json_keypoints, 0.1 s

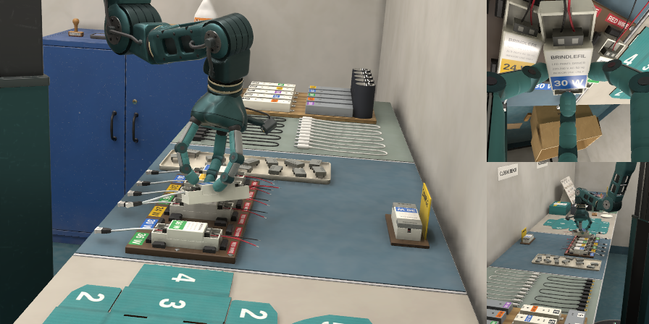R 127 -352 92, -33 -23 -91, -61 -69 39, 36, tips 0 -29 152, 27 15 152, -16 9 149. Base. Camera -401 -1351 462, 49 82 -28, 86 -50 5
{"arm": {"points": [166.7, -324.4, 201.6, 143.9, -332.6, 80.7, 109.4, -371.0, 102.9], "thumb": [0.0, -29.5, 152.2], "index": [26.8, 15.5, 151.8], "middle": [-16.2, 9.4, 148.7]}, "base": [0.0, 0.0, 0.000]}

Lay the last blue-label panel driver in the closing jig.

{"arm": {"points": [144.3, -349.4, 193.9, 120.7, -340.0, 74.8, 87.2, -361.1, 87.0], "thumb": [0.0, -21.0, 149.5], "index": [16.1, 8.9, 148.0], "middle": [-16.2, 8.8, 148.6]}}
